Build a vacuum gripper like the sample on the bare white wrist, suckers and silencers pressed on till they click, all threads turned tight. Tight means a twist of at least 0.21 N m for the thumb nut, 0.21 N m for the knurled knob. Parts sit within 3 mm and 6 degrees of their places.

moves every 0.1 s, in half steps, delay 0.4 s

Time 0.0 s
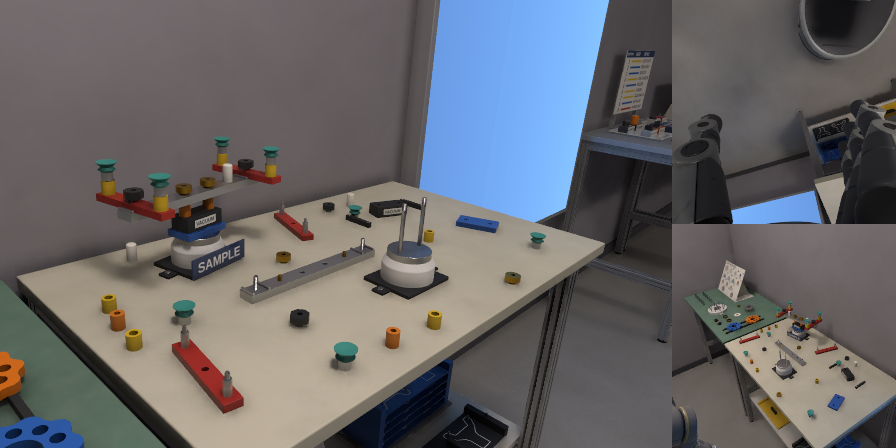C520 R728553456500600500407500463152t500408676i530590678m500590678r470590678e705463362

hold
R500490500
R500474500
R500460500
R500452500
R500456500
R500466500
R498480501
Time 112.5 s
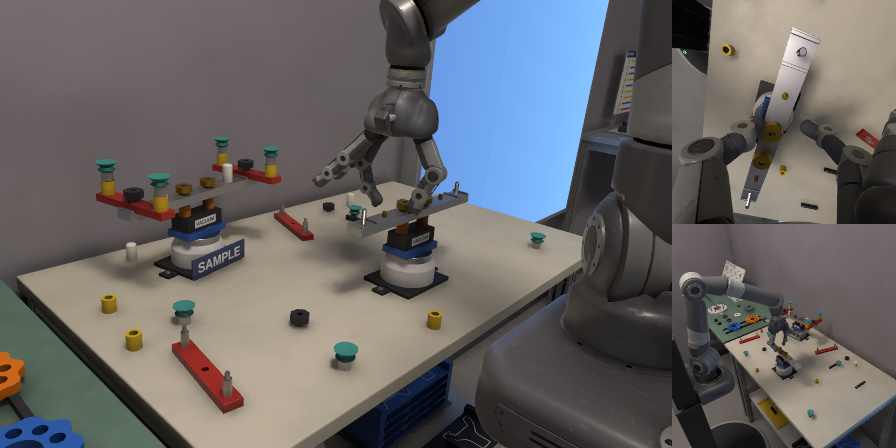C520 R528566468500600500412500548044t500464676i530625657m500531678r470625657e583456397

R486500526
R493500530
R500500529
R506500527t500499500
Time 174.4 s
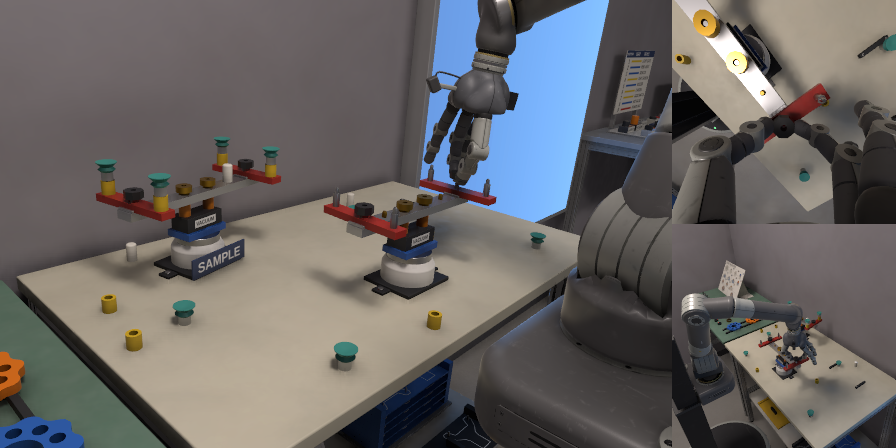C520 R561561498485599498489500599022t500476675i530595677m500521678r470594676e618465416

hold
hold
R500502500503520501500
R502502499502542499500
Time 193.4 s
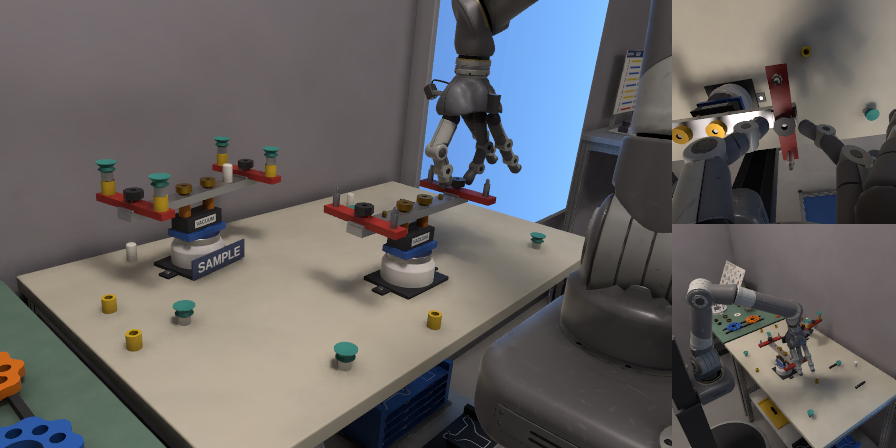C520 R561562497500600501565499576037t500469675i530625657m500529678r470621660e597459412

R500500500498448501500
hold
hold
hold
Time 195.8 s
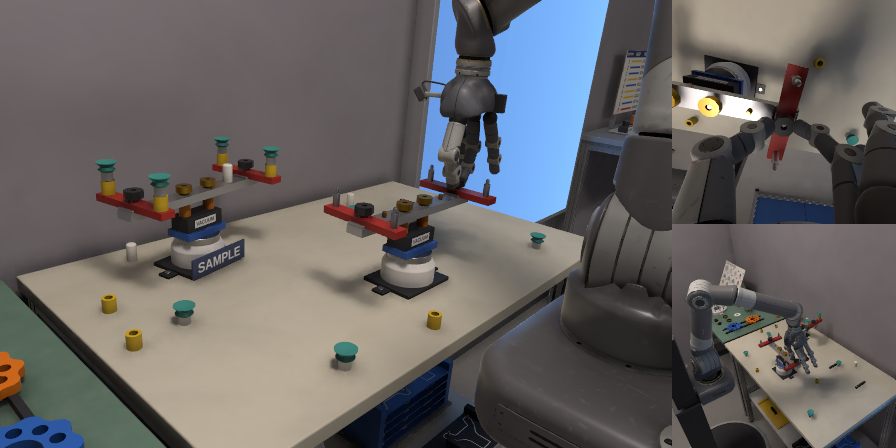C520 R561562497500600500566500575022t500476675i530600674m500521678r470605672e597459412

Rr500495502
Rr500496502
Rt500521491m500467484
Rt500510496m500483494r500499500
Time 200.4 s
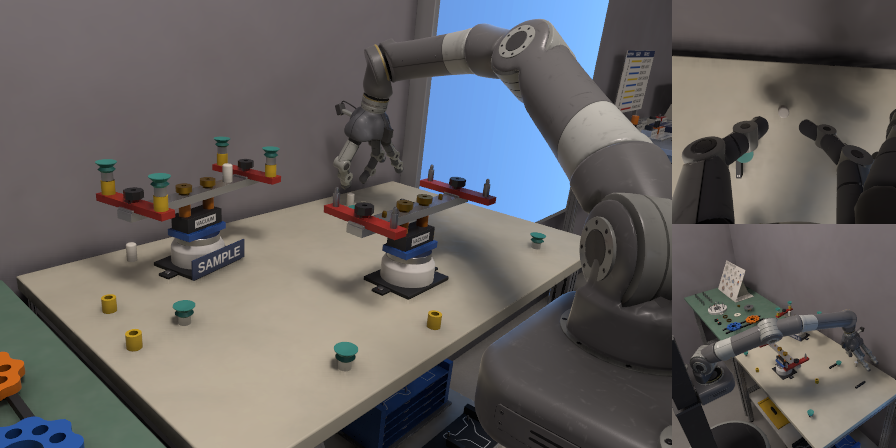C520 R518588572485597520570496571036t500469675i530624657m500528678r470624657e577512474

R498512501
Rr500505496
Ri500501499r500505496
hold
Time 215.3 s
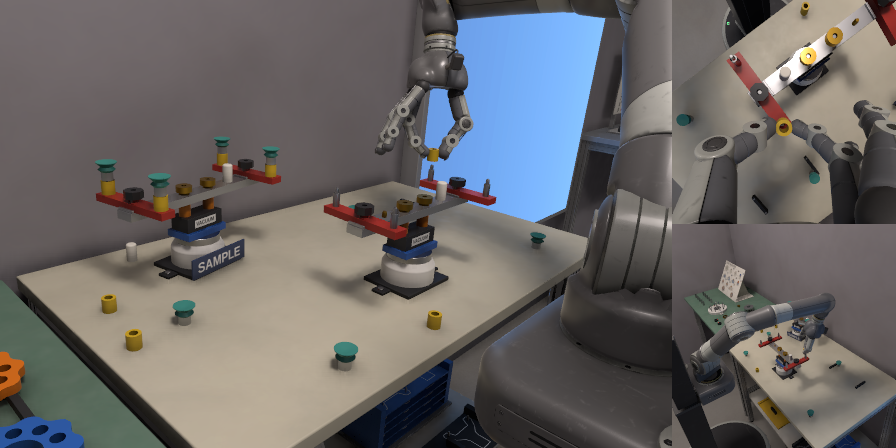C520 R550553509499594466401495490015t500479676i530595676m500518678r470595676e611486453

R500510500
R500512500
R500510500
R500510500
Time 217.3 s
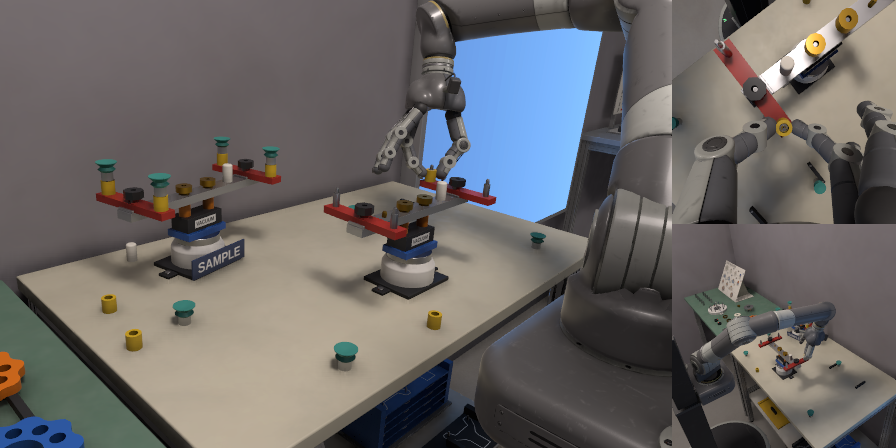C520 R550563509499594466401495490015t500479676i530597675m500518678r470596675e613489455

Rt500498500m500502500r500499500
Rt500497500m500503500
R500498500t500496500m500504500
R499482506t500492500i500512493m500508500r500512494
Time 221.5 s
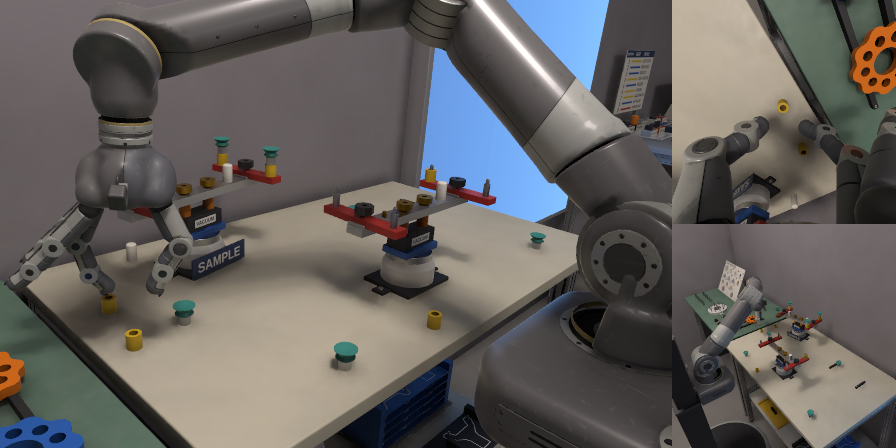C520 R440584411496600499402496482037t500469676i530622659m500529678r470625657e534492440

hold
R501502502
R501516502
R501532502
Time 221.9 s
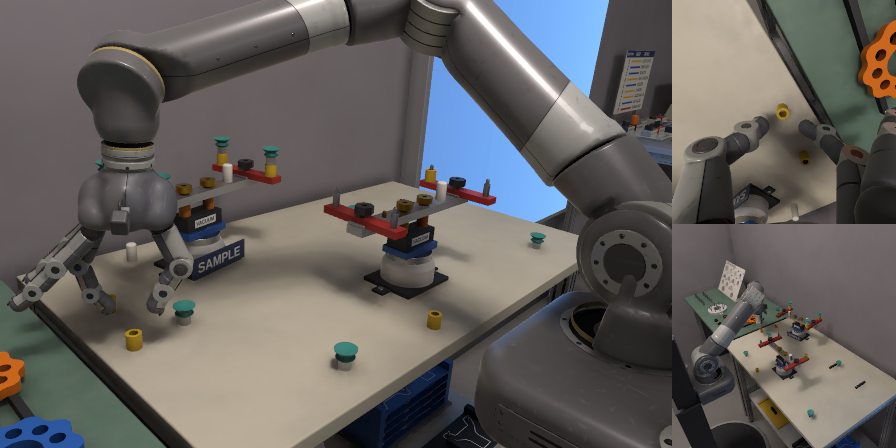C520 R440587411495600499402495482037t500469676i530622659m500529678r470625657e534493440

R498542501
R498544501
R498538501500502500500
R498526501
R500512500
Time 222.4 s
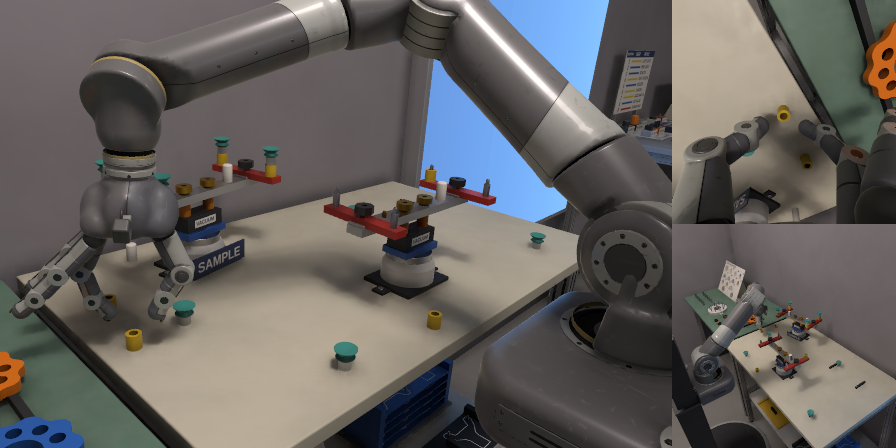C520 R440593411495600499402495482037t500469676i530622659m500529678r470625657e533495441

R502504499
hold
hold
Rt500504500i500503497m500496500
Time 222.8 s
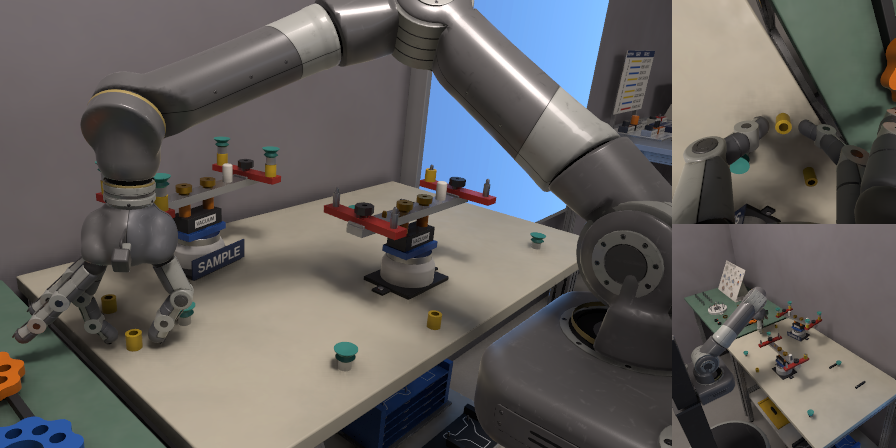C520 R439599411496600499402496483037t500469676i530622659m500529678r470625657e531497442

Rt500512500m500489500
Rt500512500m500489500
Rt500512500i500503497m500488500
Rt500502499i500503497m500497499
Rt500505498i500501499m500491497r500498502
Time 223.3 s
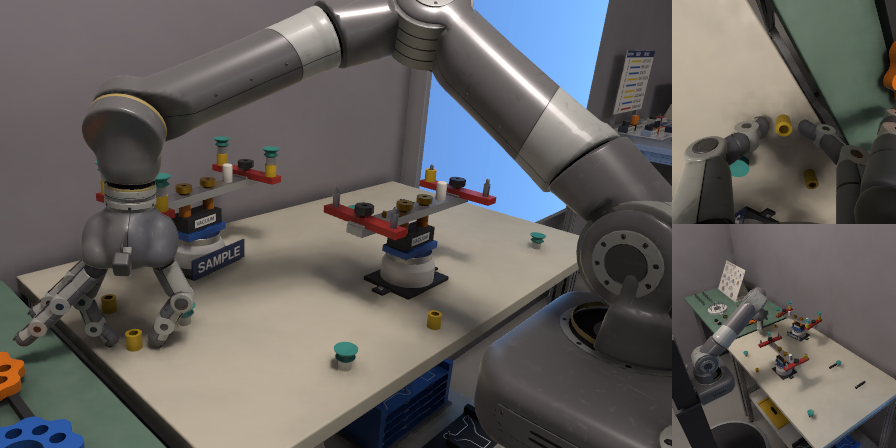C520 R440600411495600499402495483026t500474676i530622660m500523678r470625657e531497442

Rt500509496i500497503m500485493r500493506
Rt500511496i500493505m500483493r500491508
R500496500t500512496i500492506r500491507
R500480500i500492506r500492506e506496501
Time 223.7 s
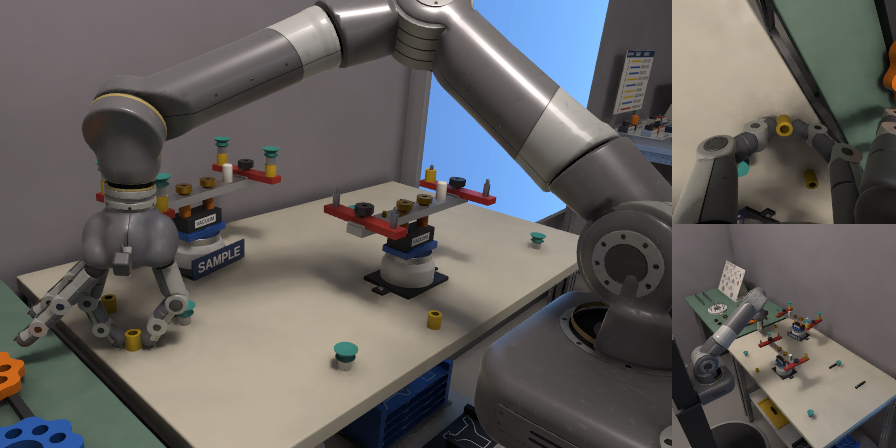C520 R440599411495600499402495483017t500479676i530621661m500519678r470624657e531497442

R503462501t500511496i500492505m500484494r500493505e511488498
R504442502i500492505r500497502e516476492
R503424501e520468487
R503410501i500494503r500501499e522464483
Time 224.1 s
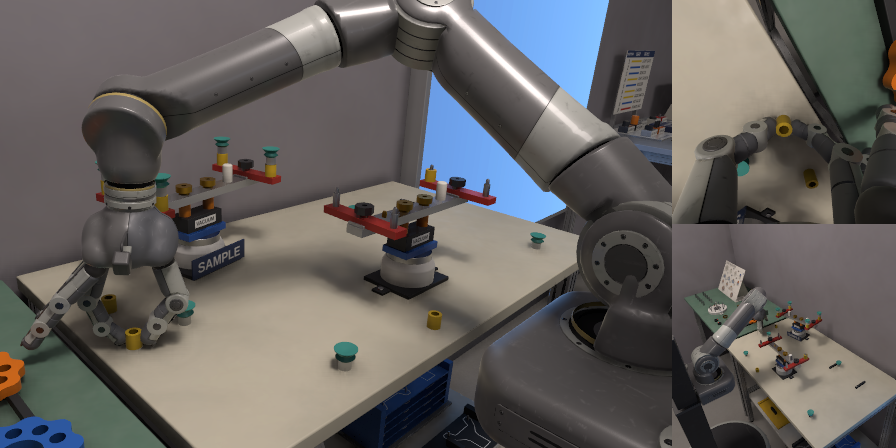C520 R440597411495600499402495483014t500480675i530612668m500518677r470610669e531497442

R507402503i500494503e525462479
R516402511e533458481
R526406519502502499500i500494503e541458486
R542416532e553458494
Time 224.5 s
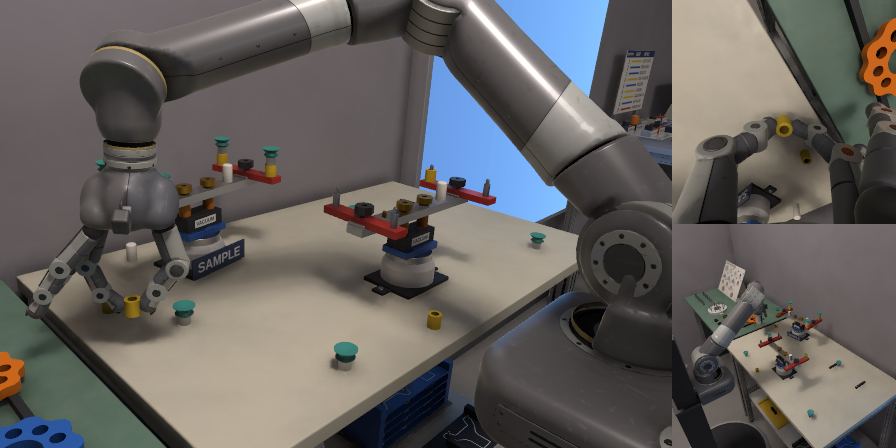C520 R440582411495600499402495483014t500480675i530605672m500518677r470605672e536490440

R556428542499502498500e565460498
R567442552499502498500i500497501e574462500
R573456558e578466500
R577466560501502497500e580470498
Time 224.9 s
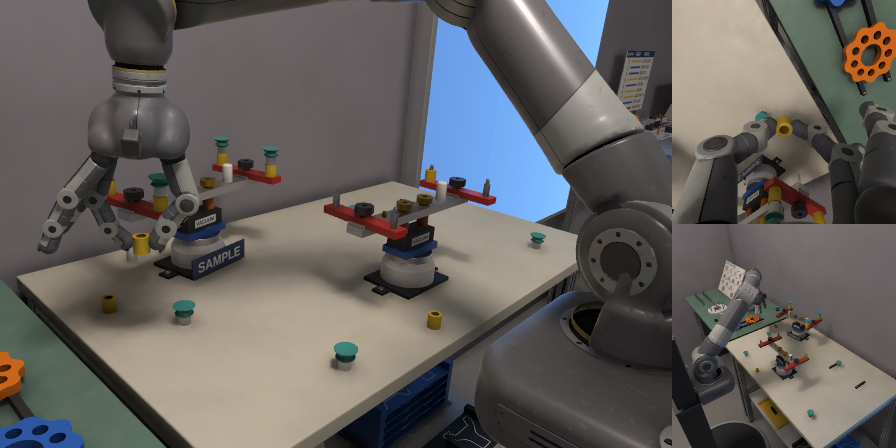C520 R446561415495600500401495484014t500480675i530598675m500518677r470603673e546481437

R579476563499504498500e579474497
R580482565e579478497
R581486567501502497500e575482494
R580490565501502497500e571484492
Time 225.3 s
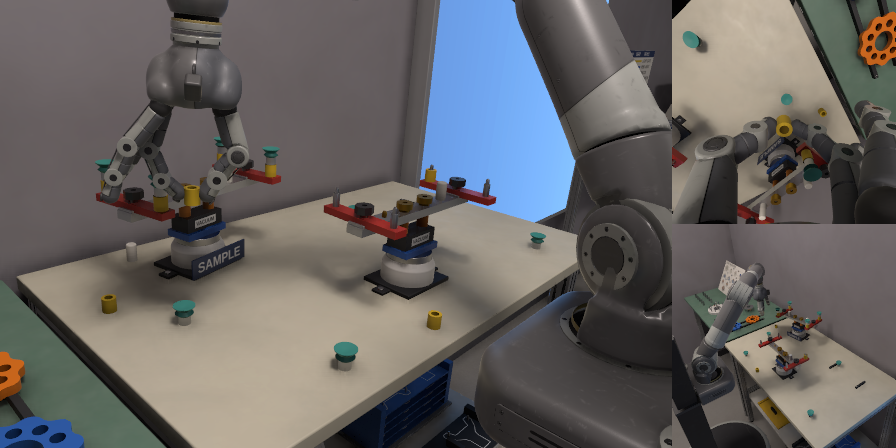C520 R462551427495600499401495485014t500480675i530595676m500518677r470603673e563473437

R582492564e570488491
R583492566499502498500e568492492
R583492566499504498500e564496492
R575498561e556500495
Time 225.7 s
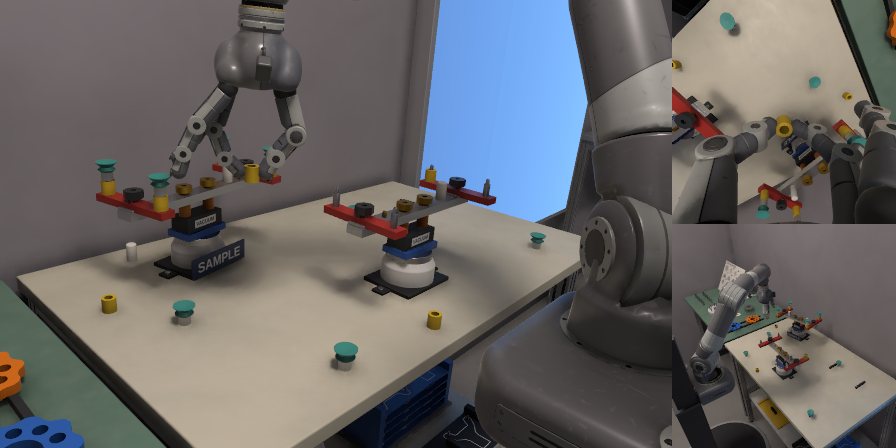C520 R479547441494600499401494487014t500480675i530595676m500518677r470603673e581468435

R565506553501502497500e547504498
R549518540
R533528526
R517530515
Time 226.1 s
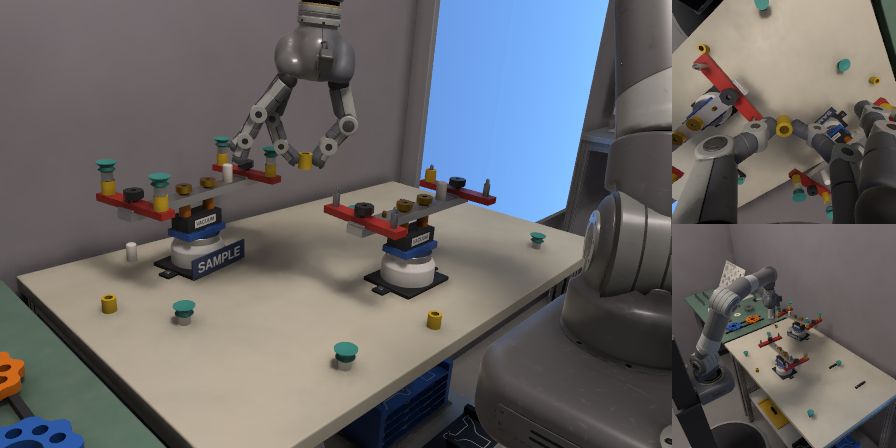C520 R497545455494600499401494488014t500480675i530595676m500518677r470603673e596467433

R506528506
R500518500
hold
R502500499
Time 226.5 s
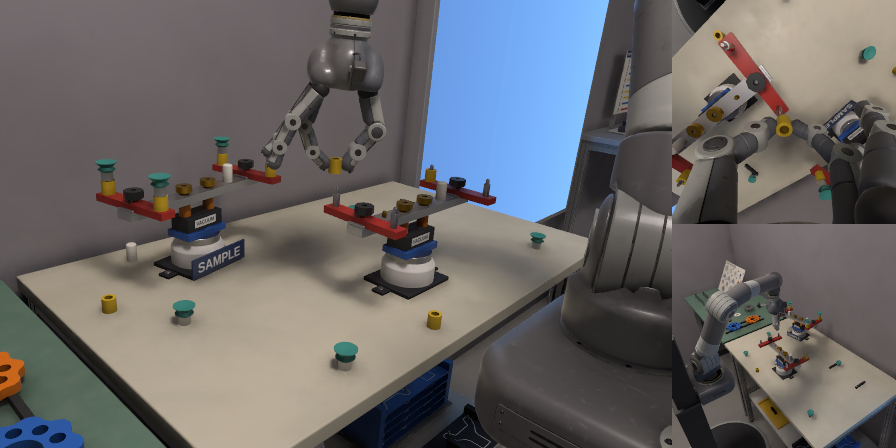C520 R505551461495600499401495489014t500480675i530595676m500518677r470603674e602469434

hold
hold
R501504502
R503508501499502498500
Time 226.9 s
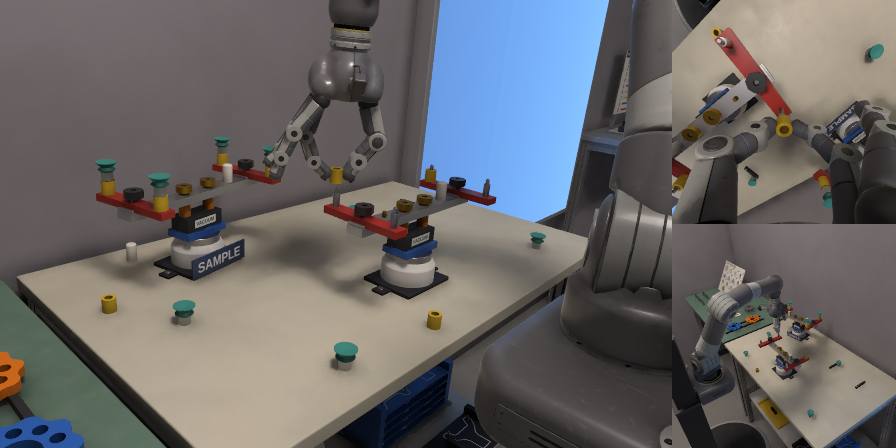C520 R505553461495600499401495489014t500480675i530595676m500518677r470603674e602469435

R503512501
R500512500
R500510500
R500510500
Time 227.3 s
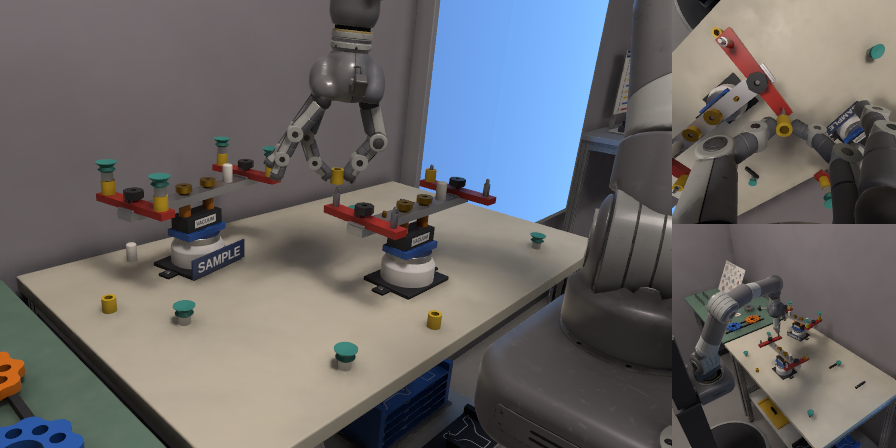C520 R505554461496600499401496489014t500480675i530595676m500518677r470603674e602469435

R500512500
R501512502
R501510502
R502510499
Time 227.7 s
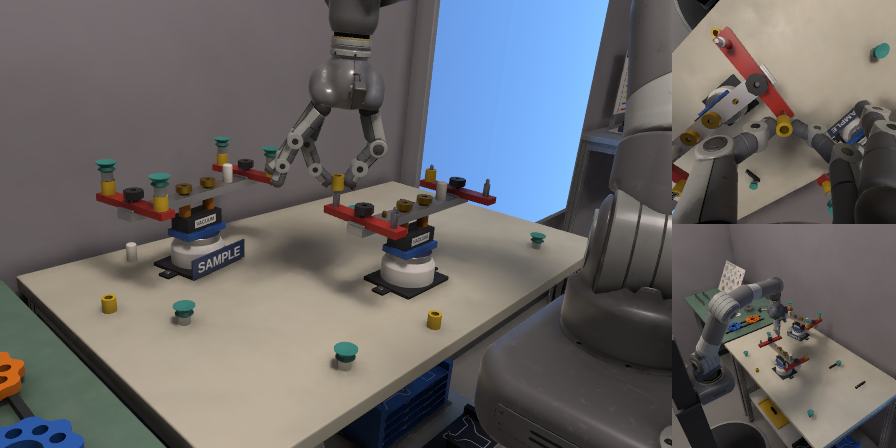C520 R505557461496600499401496490014t500480675i530595676m500518677r470603674e602470436

R501512497
R500512500
R500510500
R500510500
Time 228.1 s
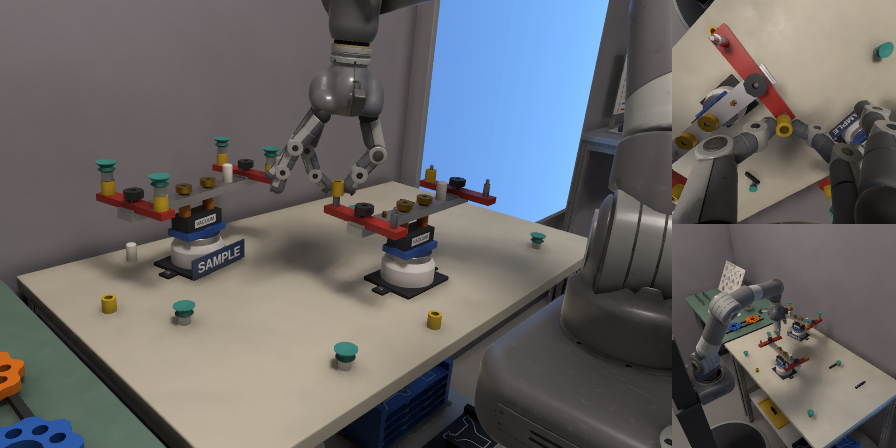C520 R505559461496600499401496490014t500480675i530595676m500518677r470603674e602470437

R500512500
R500512500
hold
R500502500
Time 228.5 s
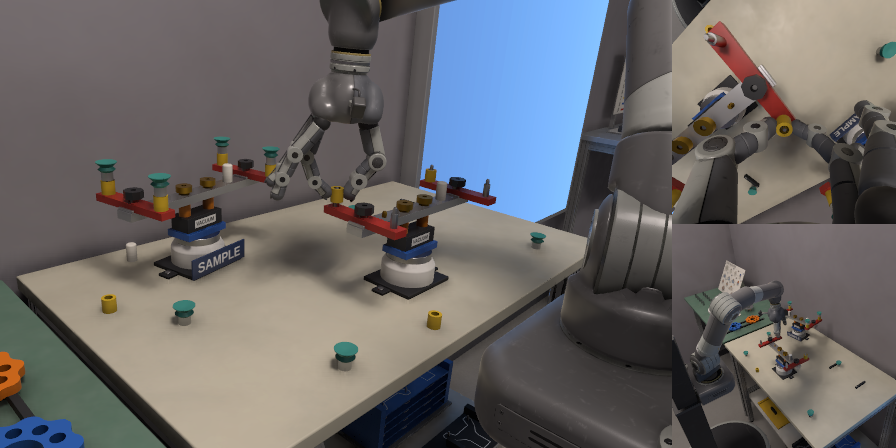C520 R505561461496600499401496490014t500480675i530595676m500518677r470603674e601471437

hold
hold
Rt500509497m500486495
Rt500504499m500494498r500502499
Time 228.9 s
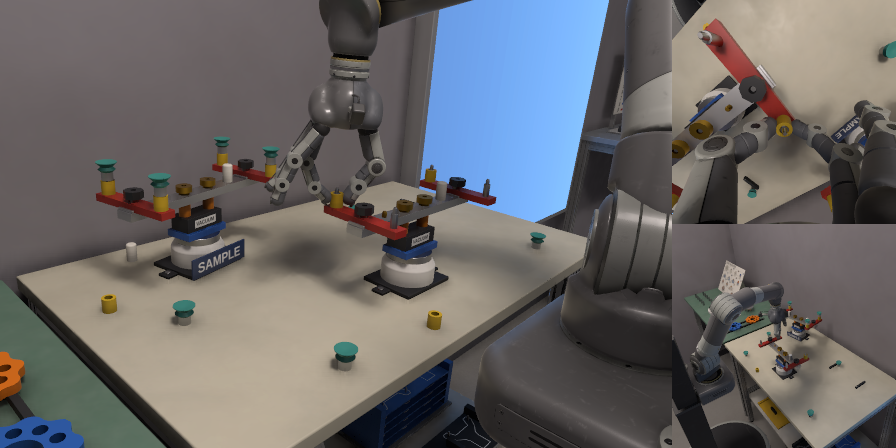C520 R505563461496600499401496490014t500480675i530595676m500518677r470603674e601471438

Rt500499500m500501500r500501500
Rt500498500m500502500
R500500500498500501500t500497500m500503500
R500498500t500496500m500504500r500499500
R500482500500500500500t500490500i500512494m500509500r500509494
R499462498502500499500t500492500i500517491r500514490
R488450493504500500500i500517490r500515490e495488482
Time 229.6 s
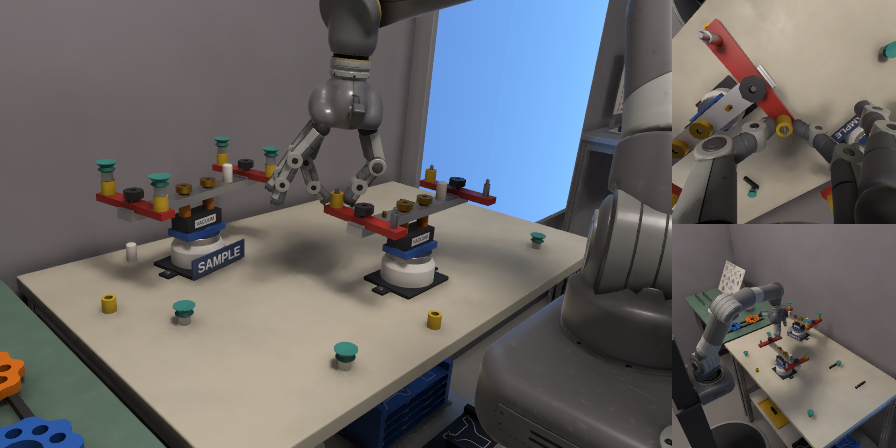C520 R505563461496600498401496490019t500478676i530595676m500520678r470603673e601471438

R474450486504502500500i500516489r500513490
R453460475504504500500i500514489r500509492
R432470465506504501500t500499500i500511491r500506494
R419482459507504500500r500504496
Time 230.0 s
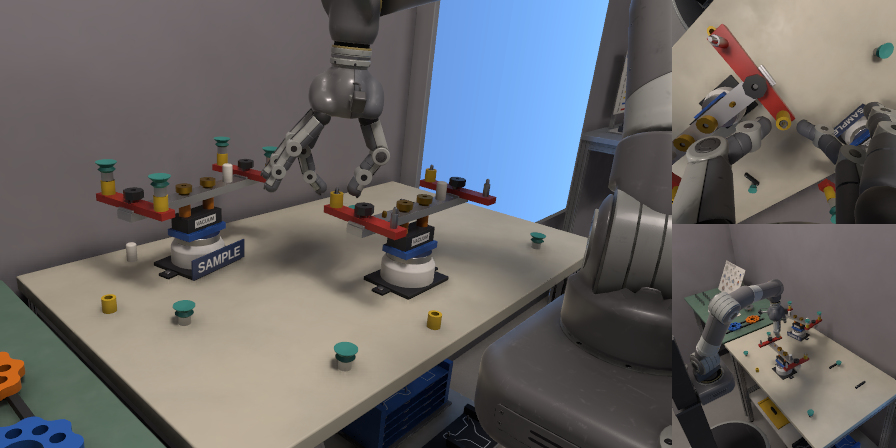C520 R504556461495600500401496489035t500470676i530609669m500528678r470614666e601469435

R412492456507504500500i500503497e428506511
R411498455508502502500i500502499e428514521
R412502456507502503500
R414502455507504503500
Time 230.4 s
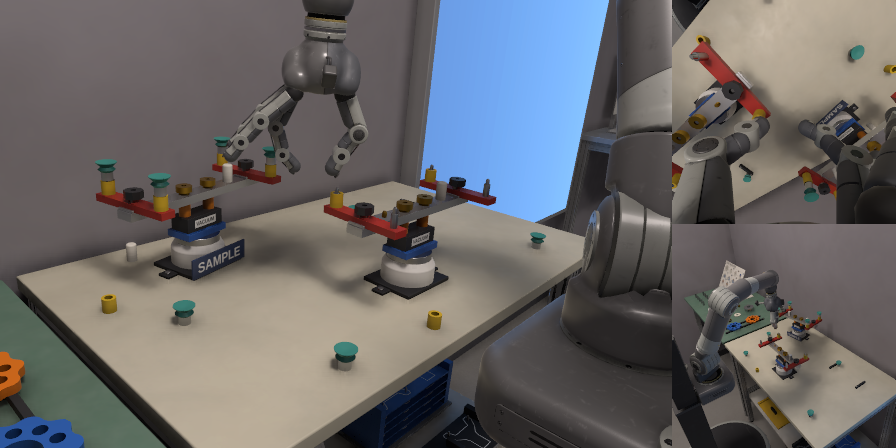C520 R491549454496600504400496493037t500469676i530623658m500529678r470623658e590467433

R414502455507504503500
R412504456507504503500e416522499
R410508456507504503500e413528499
R408512457508502502500e409532492
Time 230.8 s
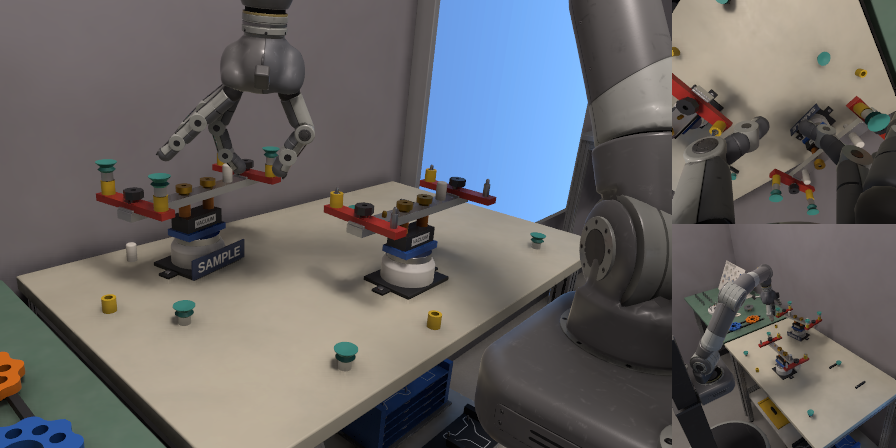C520 R471549444496599509400496495037t500469676i530625656m500529678r470624657e572470435

R405516456508502502500
R407526460508504502500
R408538464508504502500
R415552472507504503500
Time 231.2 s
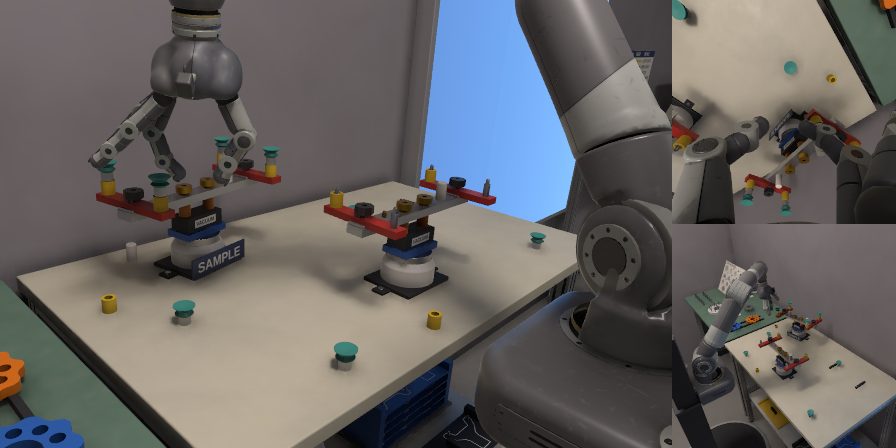C520 R449551433496599515400497498037t500469676i530625657m500529678r470624657e552476434

R429566482507502503500e430552488
R447578496507502503500e447550499
R468588509507502503500e465544508
R483588518507502503500e479538519
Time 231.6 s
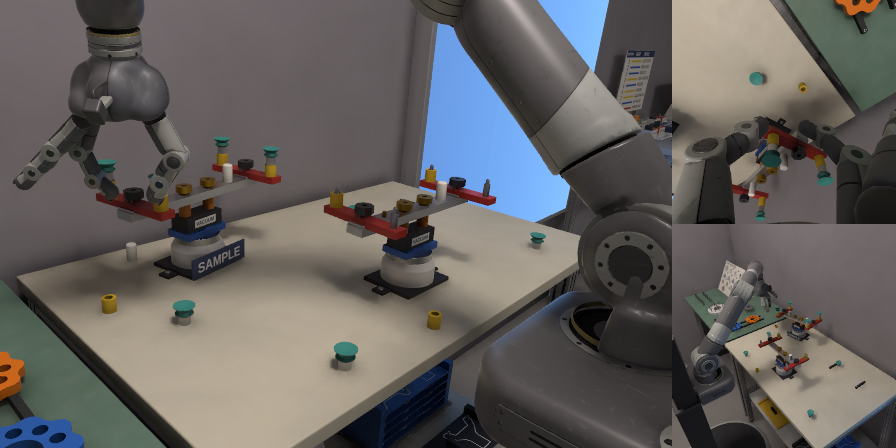C520 R431558427497598520400497501037t500469676i530625657m500529678r470624657e531486428

R494578520
R499564520
R500546514
R501530509
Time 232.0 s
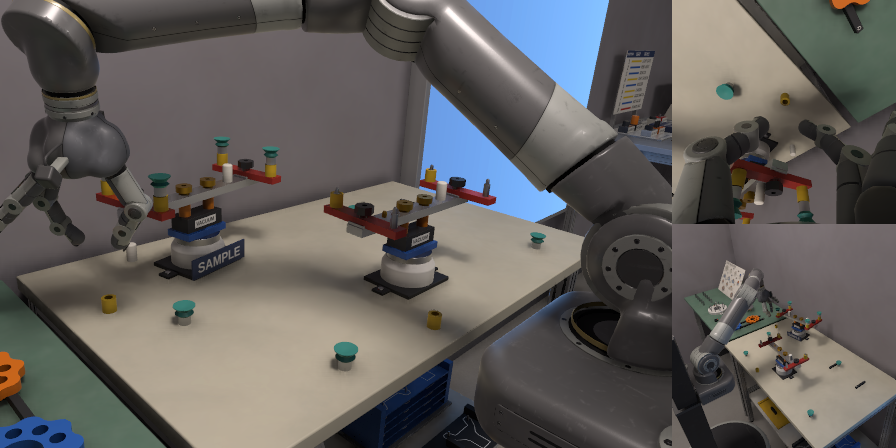C520 R423578428497597525400496503037t500469676i530625657m500529678r470624657e521496429

R500512504
hold
hold
hold
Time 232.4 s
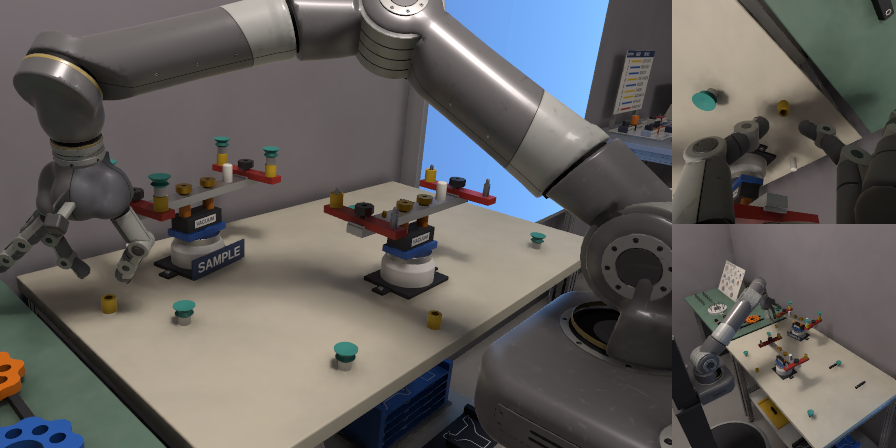C520 R423588430497597525400496503037t500469676i530625657m500529678r470624657e520500432

R500516504
R500532507
R498544511
R498544511
R499536510
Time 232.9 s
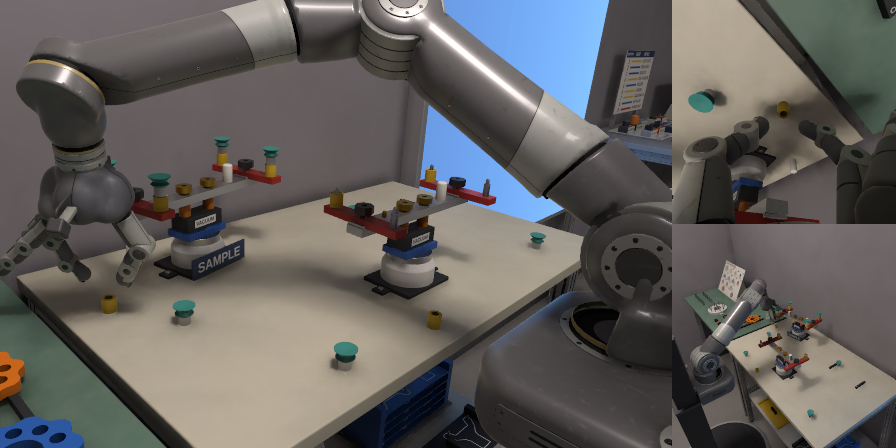C520 R423588431496597525400495503037t500469676i530625657m500529678r470624657e520501432

R502526506
R499512503
hold
hold
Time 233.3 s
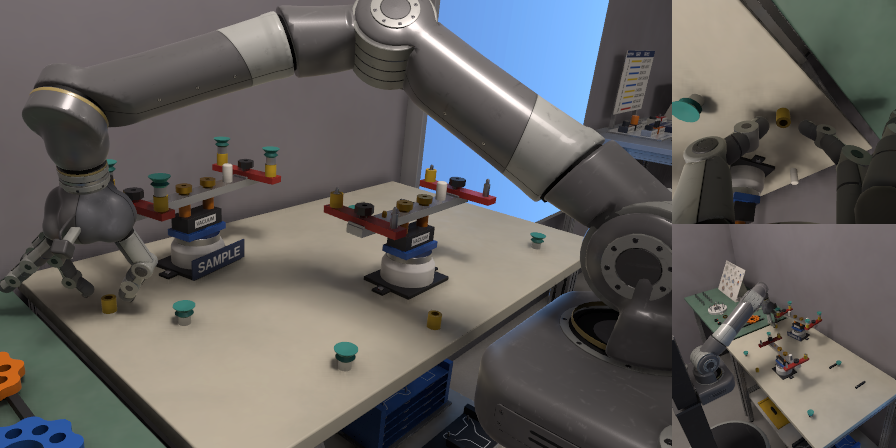C520 R422597433496597525400496503037t500469676i530625657m500529678r470624657e518505434

hold
Rt500508500m500492500
Rt500512500m500489500
Rt500512500m500489500
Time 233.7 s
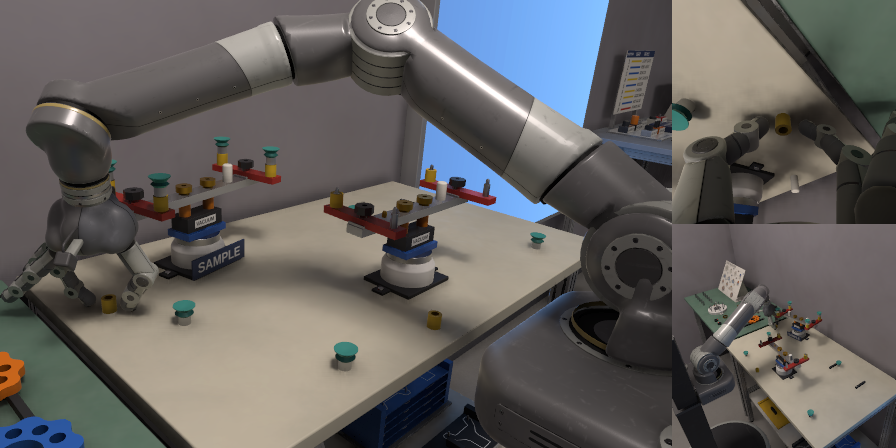C520 R422599433496597525400495503037t500469676i530625657m500529678r470624657e518505434

Rm500493500
Rt500503499i500499501m500495499r500499501
Rt500506497i500496504m500489495r500496504
Rt500510496i500492507m500483493r500493506
Rt500510496i500491507r500492506
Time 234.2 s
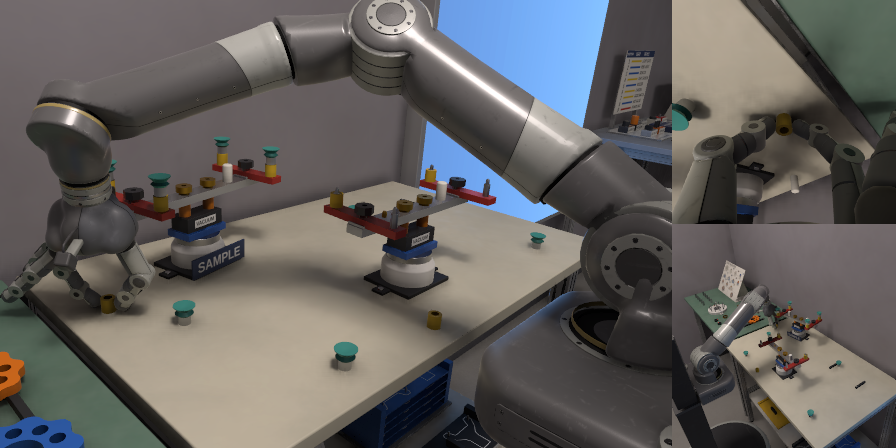C520 R422599433496597525400495503017t500479676i530625657m500520678r470624657e518505434

R502490499t500511496i500492507m500484494r500492506e504500507
R503472493i500492506r500492506
R502452489i500492505r500492505
R502434482i500492505r500492505
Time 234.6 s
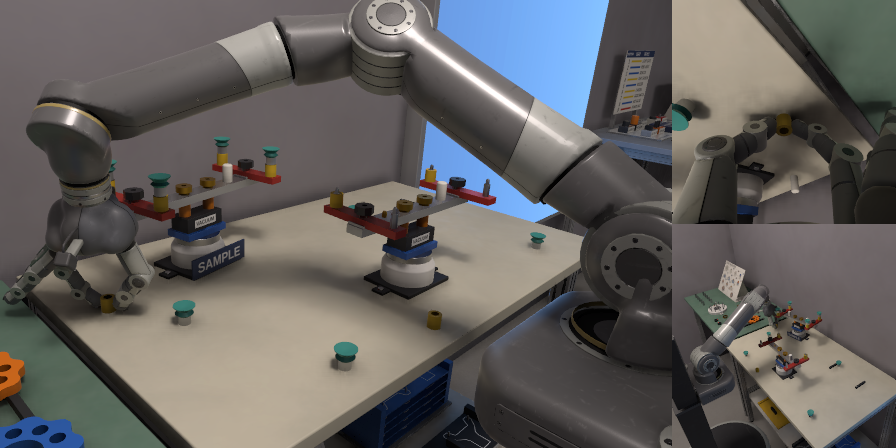C520 R422599433496597525400495503014t500480675i530618663m500518677r470618662e518505434

R503420479i500493504r500492505
R505408478i500492504r500492505
R514402477500502500500i500493504r500492505e520460480
R527406480500504500500i500493503r500491504
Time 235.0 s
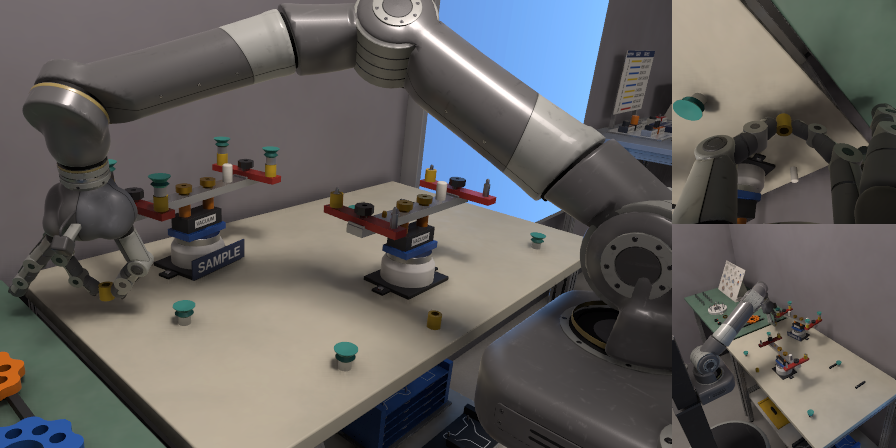C520 R423587430496597525400495503014t500480675i530607670m500518677r470608669e520501433

R546414487499504498500i500494503
R565424494499506498500
R578436500499506498500
R590446506499506498500
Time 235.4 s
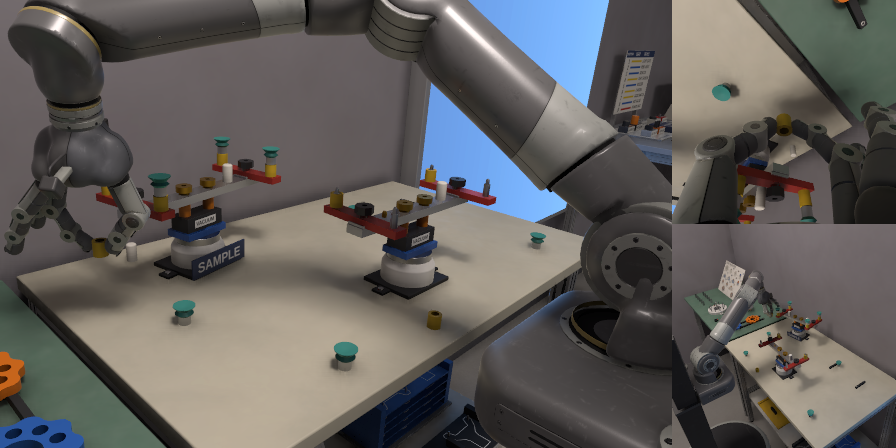C520 R426569426496597525400494504014t500480675i530600674m500518677r470599674e525491428

R595456510499506498500e589446502
R599464513499506498500e592450498
R597472514501506497500e591454486
R592478514501504497500e587458477
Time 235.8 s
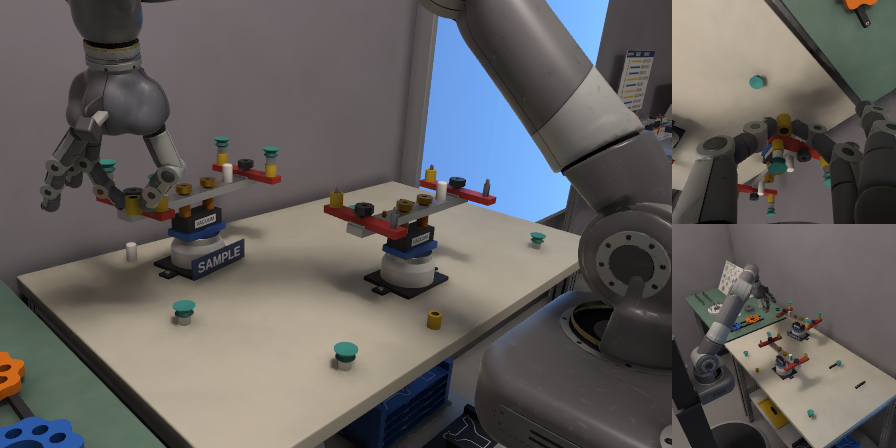C520 R445553426496597525401494508014t500480675i530596676m500518677r470595676e541478427

R585482514499504498500e581460467
R574486514499504498500e567464457
R560490511499504498500e553472454
R554492510499504498500
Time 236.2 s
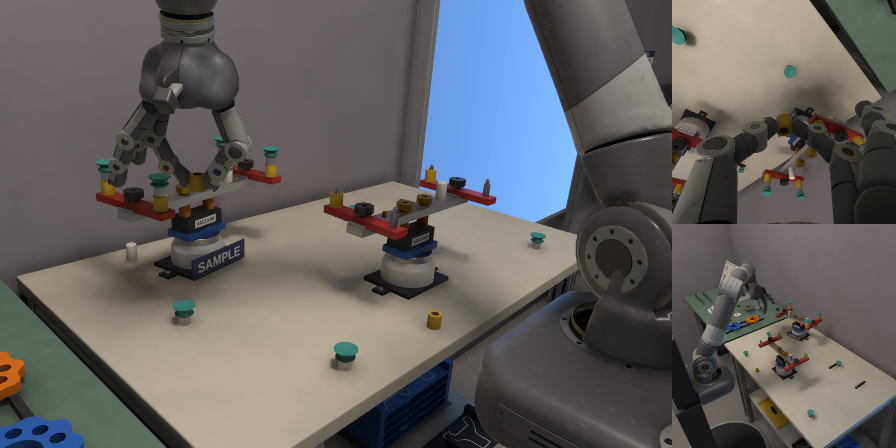C520 R463548428497597526401494511014t500480675i530596676m500518677r470595676e562467424

R551492510499504498500
R546494508e535486466
R540496507501502497500e532494487
R540496507501504497500e534500509
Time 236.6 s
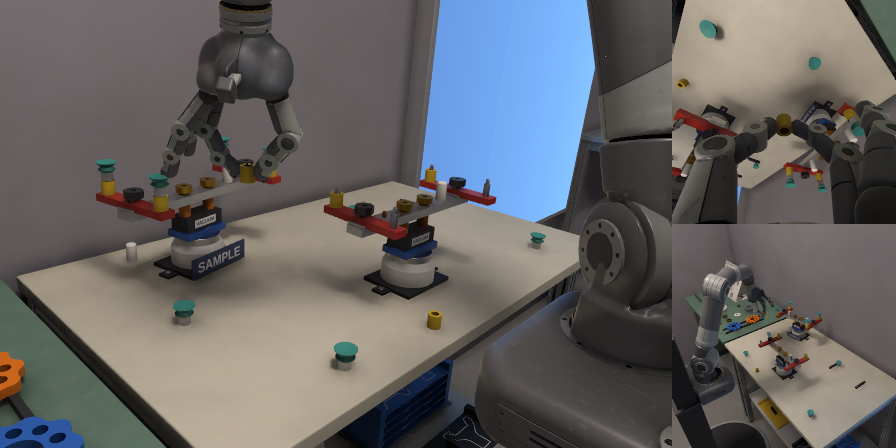C520 R477545431498597525401494514014t500480675i530596676m500518677r470595676e576460414

R540494507e537506528
R549492509499502498500e546514549
R567490512499504498500e566524569
R584488515e582528561
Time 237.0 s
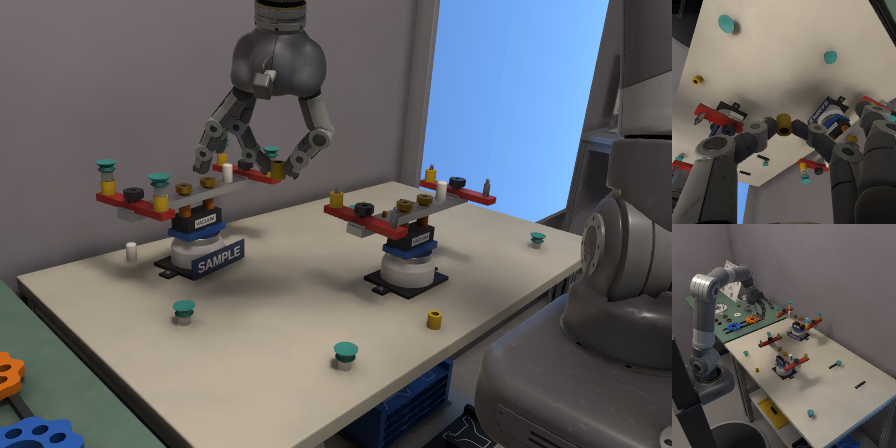C520 R487544432499597525401495516014t500480675i530596676m500518677r470595676e585458410

R596490519499506498500
R599496517501506497500
R592508514501504497500
R581522515501504497500
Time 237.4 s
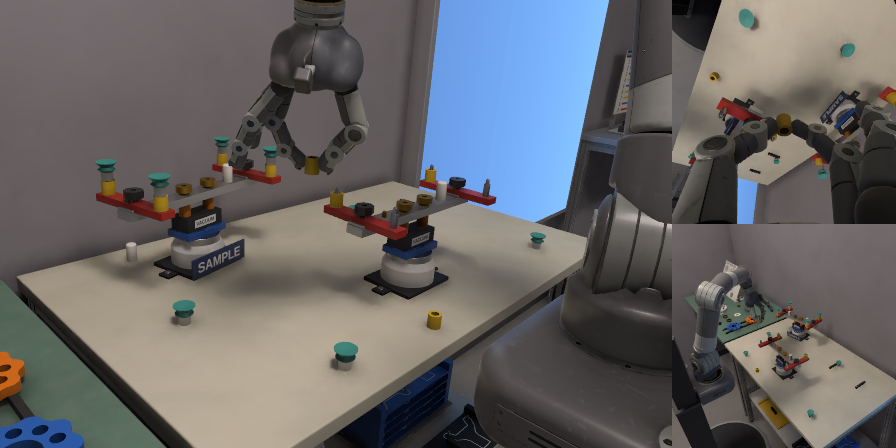C520 R504541435499597525402494518014t500480675i530596676m500518677r470595676e600463423

R557538511500504496500
R535548506500504496500
R516544502
R507534500499502498500
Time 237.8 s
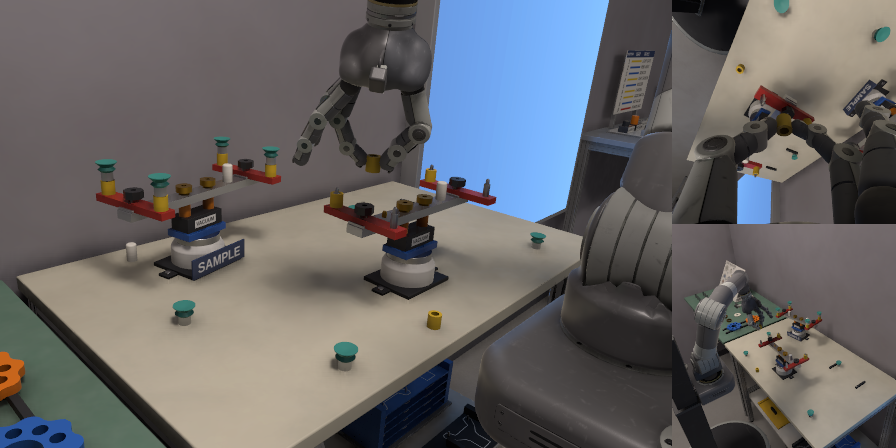C520 R521543438499597525402493521014t500480675i530596676m500518677r470595676e620471429

R502518499
hold
hold
hold
